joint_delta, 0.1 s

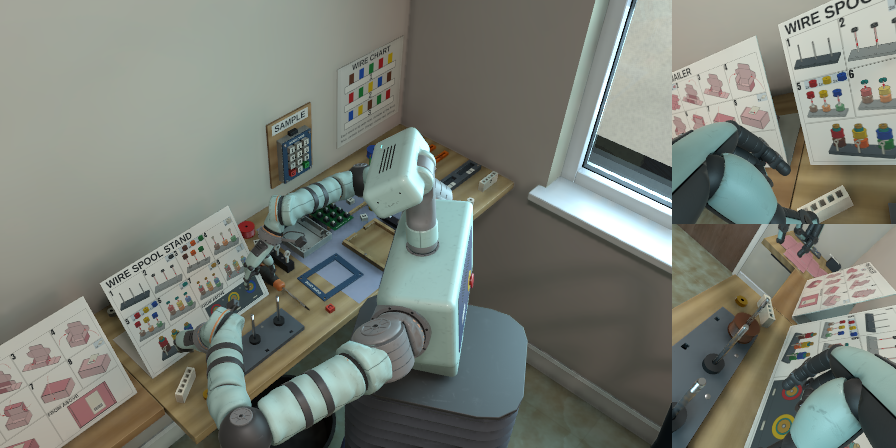R joints 49 51 -42 117 84 -79 36, 457 -99 131, -3 3 -100, 62 78 0, 43, tips 13 1 104, 13 77 105, 5 36 62. L joints 75 74 -73 123 67 -69 115, 509 181 176, 5 -30 -95, -99 -17 0, 24, tips 12 -14 105, 13 -65 106, 5 -36 62. Torso joints 243. Base. Camera -47 1045 1441, 19 -72 -67, -97 -25 0

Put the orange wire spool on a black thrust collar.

R440577541536521532396499t500501500i500500500m500500500 L501500500500501499500499t500500500m500500500 B500500500
